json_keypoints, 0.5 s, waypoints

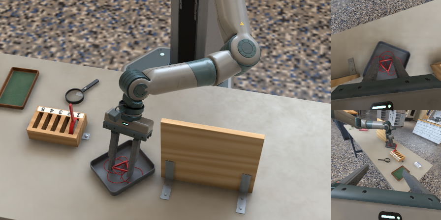R 596 -73 243, 6 86 -51, 100 -6 3, 128. L 702 576 24, 41 22 -88, 47 -88 0, 48. Camera 1168 1335 1322, -41 -50 -76, -77 64 0
{"right": {"points": [587.7, -175.6, 304.2, 521.7, -68.5, 240.6, 669.4, -77.0, 245.0]}, "left": {"points": [652.9, 549.6, 129.9, 718.3, 546.5, 23.8, 686.5, 606.2, 24.0]}}

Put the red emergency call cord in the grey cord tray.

{"right": {"points": [587.7, -175.6, 304.1, 521.7, -68.5, 240.5, 669.4, -77.0, 245.0]}, "left": {"points": [652.5, 549.4, 129.4, 717.0, 548.4, 23.4, 687.4, 604.0, 23.6]}}
